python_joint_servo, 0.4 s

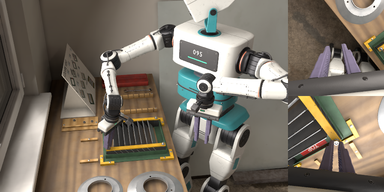R joints 71 31 -86 84 66 -91 135, 509 -212 72, 3 -21 -98, 99 15 -1, 12. L joints 108 50 -107 129 -82 81 94, 341 180 218, -1 0 -100, 30 -95 0, 31. Torso joints 376. Base. Camera 1353 814 1135, -62 -59 -52, -68 73 -1
right.servo_j([1.235, 0.545, -1.506, 1.469, 1.149, -1.590, 2.359])
right.gripper.move(0.012)
left.servo_j([1.887, 0.868, -1.860, 2.250, -1.433, 1.408, 1.643])
left.gripper.move(0.031)
torso.move(0.376)
base.move(0.000, 0.000, 0.000)

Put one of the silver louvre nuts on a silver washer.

right.servo_j([1.190, 0.481, -1.390, 1.298, 1.212, -1.690, 2.988])
right.gripper.move(0.000)
left.servo_j([1.887, 0.869, -1.860, 2.250, -1.433, 1.408, 1.642])
